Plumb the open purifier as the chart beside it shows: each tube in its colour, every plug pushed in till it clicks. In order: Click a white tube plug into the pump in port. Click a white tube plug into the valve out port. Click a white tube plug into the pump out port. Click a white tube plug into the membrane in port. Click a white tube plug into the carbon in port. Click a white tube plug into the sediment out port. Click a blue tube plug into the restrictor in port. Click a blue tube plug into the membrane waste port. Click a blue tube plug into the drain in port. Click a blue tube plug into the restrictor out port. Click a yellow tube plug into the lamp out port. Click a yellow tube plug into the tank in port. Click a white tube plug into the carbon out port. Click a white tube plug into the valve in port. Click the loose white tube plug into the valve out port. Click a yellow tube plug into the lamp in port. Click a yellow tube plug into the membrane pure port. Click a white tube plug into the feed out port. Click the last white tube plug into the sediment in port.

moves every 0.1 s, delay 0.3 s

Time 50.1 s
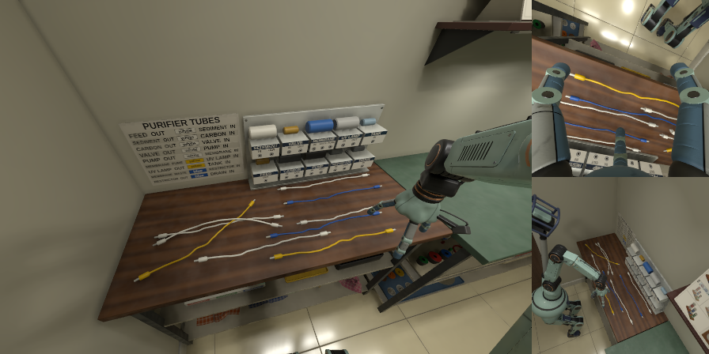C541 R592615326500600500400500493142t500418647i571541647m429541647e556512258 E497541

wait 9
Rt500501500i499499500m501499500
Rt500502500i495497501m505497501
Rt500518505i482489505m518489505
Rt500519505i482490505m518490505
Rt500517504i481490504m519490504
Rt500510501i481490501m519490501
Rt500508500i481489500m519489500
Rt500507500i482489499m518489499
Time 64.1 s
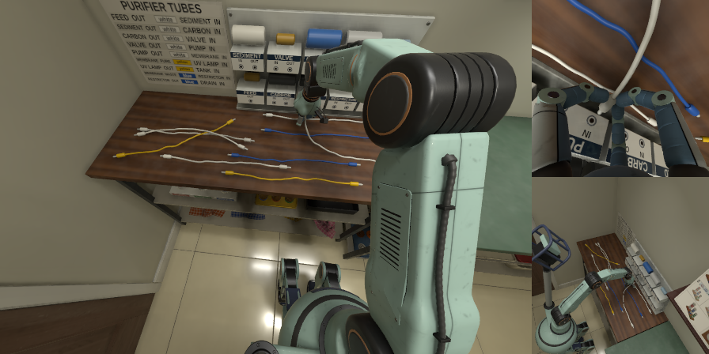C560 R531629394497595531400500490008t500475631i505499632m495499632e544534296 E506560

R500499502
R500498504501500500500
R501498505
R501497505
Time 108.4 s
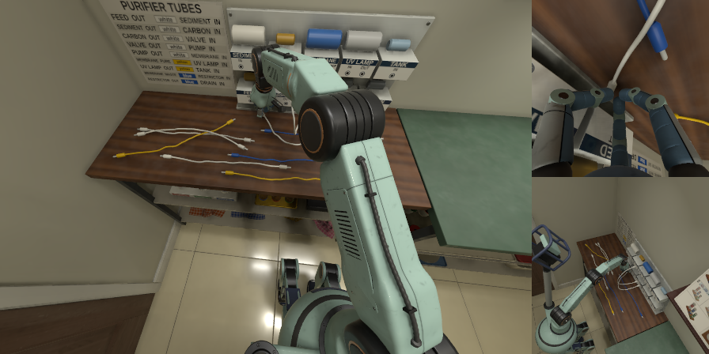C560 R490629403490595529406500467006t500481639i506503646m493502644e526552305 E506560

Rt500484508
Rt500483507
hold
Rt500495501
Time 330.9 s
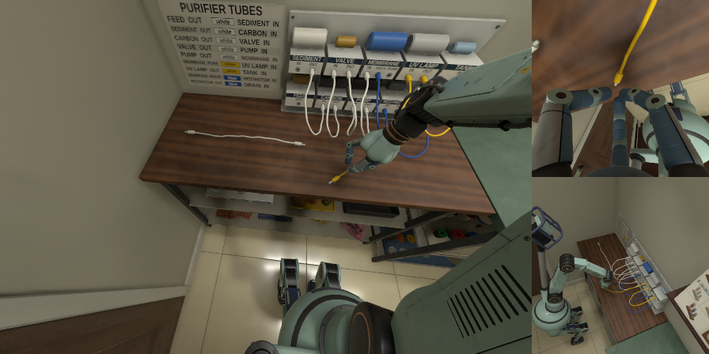C560 R563621327472596495539506408008t500478639i507503645m494502645e557508261 E506560

hold
hold
Rt500487508
Rt500485508
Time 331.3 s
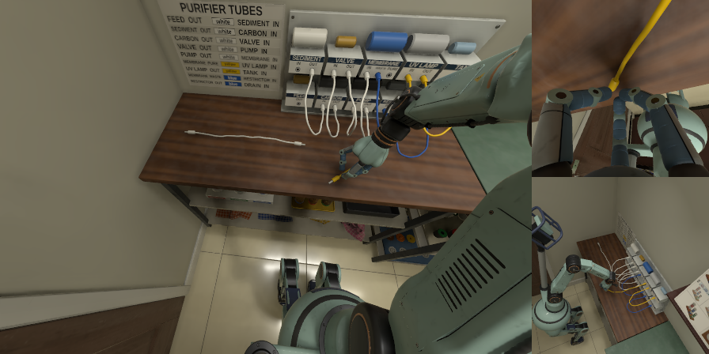C560 R562627327471595487542500409008t500478639i507503645m494502645e560513271 E506560

hold
Rt500495501
Rt500498500
hold
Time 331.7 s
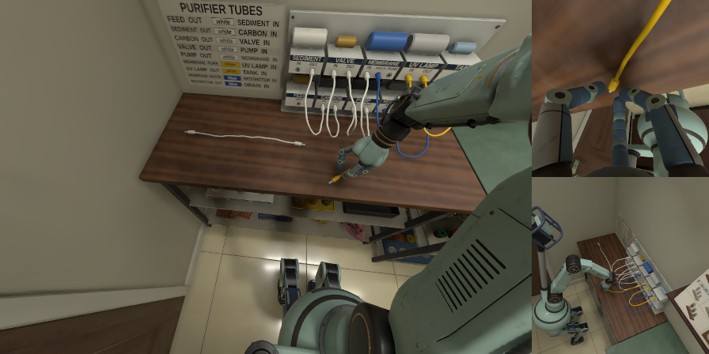C560 R562627327471595487542500409016t500466646i507503645m494502645e560513270 E506560

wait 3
R497511498503499498500t500498494i497499487m503500488
R494522495506498496500
R495522495506498496500t500499495
R497517497504498497500t500503494
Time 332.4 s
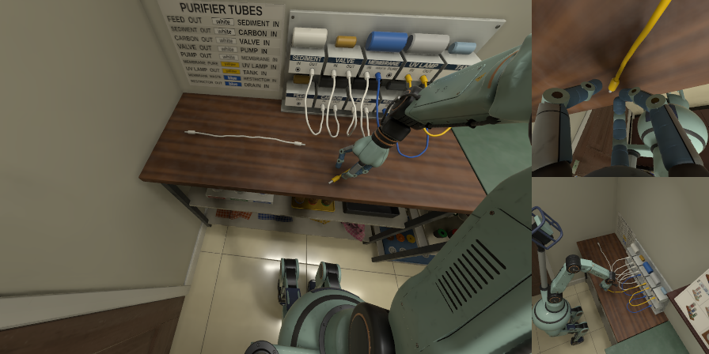C560 R562628327472595487542500409018t500463647i507503645m494502644e560513270 E506560

R499513499502499498500t500504494
R500511500t500504496
R500507500t500503497
R500503500t500503497m502500499
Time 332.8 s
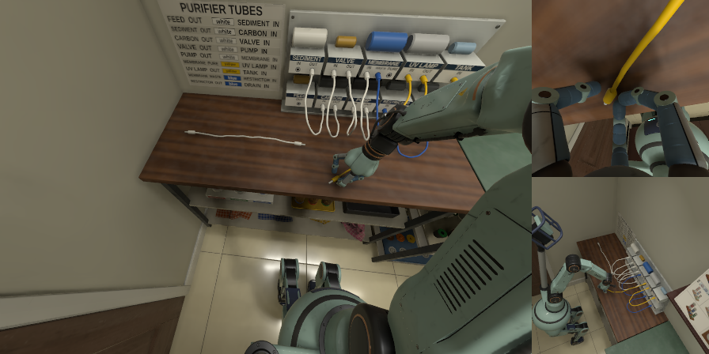C560 R560637325477597493544505411017t500463638i507502635m494502634e559513271 E506560

Rt500504497
Rt500504499
hold
hold
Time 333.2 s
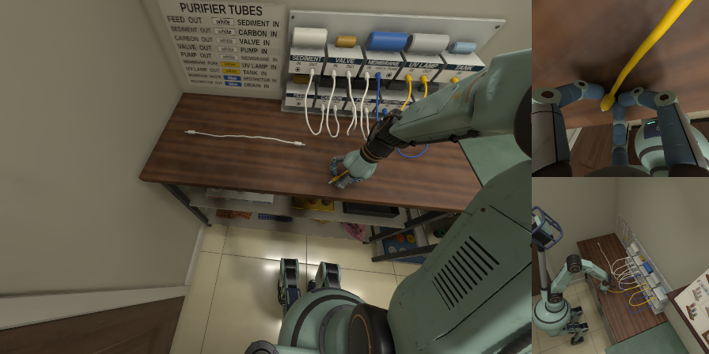C560 R561639325477597494544505411014t500468633i506502634m494501633e559514272 E506560

hold
hold
Rt500497501m502501499
Rt500503499i489496492m510496492
Rt500500499i497500499m503501499
